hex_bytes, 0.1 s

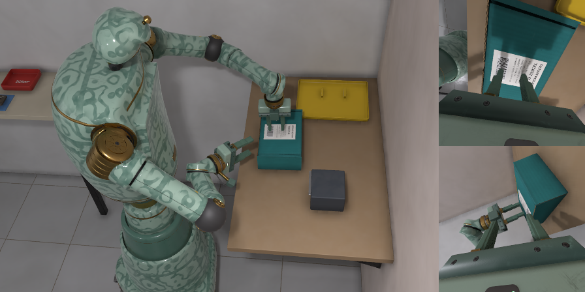R -30 1286 1143, 80 12 58, -16 99 2, 60. L 74 1323 1263, 4 100 -1, 99 -4 -11, 35. Base. Camera 1424, -8 74 67, 99 10 0

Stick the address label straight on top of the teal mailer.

80080080080080080073B7F780084C80E7F57FEAE4800800800
